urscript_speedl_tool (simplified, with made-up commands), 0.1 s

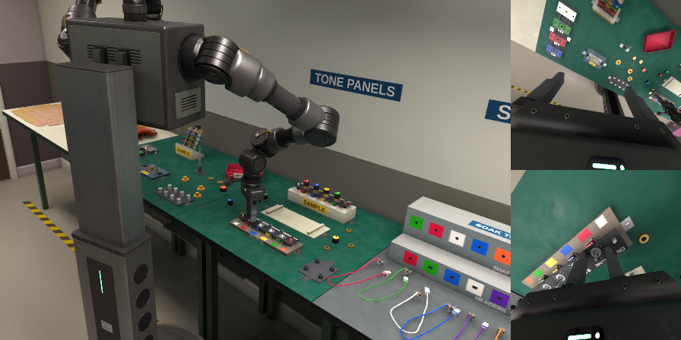R 6 729 1347, 0 100 0, -34 0 94, 33. L -430 257 1892, 0 100 0, 88 0 -47, 110. Base. Camera 778, 1 38 93, 100 -3 0

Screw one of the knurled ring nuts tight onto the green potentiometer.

right: speedl(in_tool([-0.028, -0.020, -0.123, -0.01, 0.00, -0.42]), a=5)
right: rq_move(179)
left: speedl(in_tool([0.000, 0.000, 0.000, 0.00, 0.00, 0.00]), a=5)
left: rq_move(0)
set_base([0.000, 0.000, 0.00])
